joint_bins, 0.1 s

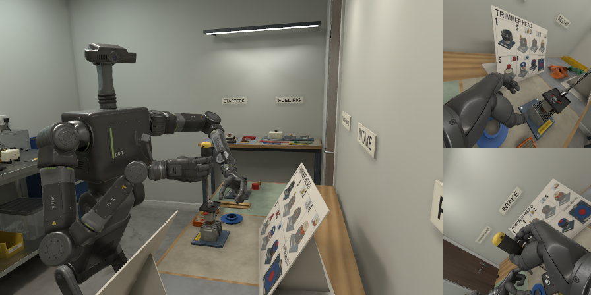R joints 16 19 -32 136 18 -46 100, 394 32 1179, 19 98 -2, 98 -19 1, 24, tips 15 27 124, 21 67 125, 4 66 125, -12 65 121, -28 63 109. L joints 74 75 -107 118 122 0 16, 403 179 993, 0 -83 -55, -100 0 0, 55, tips 15 -12 124, 24 -82 125, 6 -82 125, -10 -41 66, -22 -39 60. Torso joints 383. Base. Camera 928 -793 1420, -48 85 -20, 87 49 -3

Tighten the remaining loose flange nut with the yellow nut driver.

128 128 128 128 128 128 128 65 128 124 129 128 131 128 128 130 128 128 129 128 128 129 128 153 128 107 128 117 124 142 147 128 128 128 128 128 128 128 128 128 128 128 128 128 128 128 128 128 128 128
